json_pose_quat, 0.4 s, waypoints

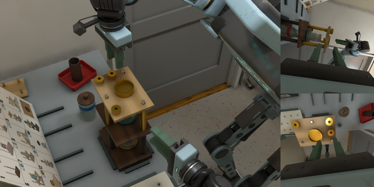R 539 -157 357, 0 0 -100, 14 -99 0, 35. L 528 68 272, 24 -97 0, -1 -1 100, 36. Camera 793 544 1066, -28 -59 -75, -90 43 -1
{"right": {"position": [0.539, -0.157, 0.357], "rotation": [0.002, -0.997, -0.071, -0.001], "gripper": 0.035}, "left": {"position": [0.528, 0.068, 0.272], "rotation": [0.700, 0.704, 0.081, 0.089], "gripper": 0.036}}

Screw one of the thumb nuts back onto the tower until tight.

{"right": {"position": [0.541, -0.161, 0.348], "rotation": [0.002, -0.899, -0.437, 0.000]}, "left": {"rotation": [0.701, 0.703, 0.083, 0.088]}}
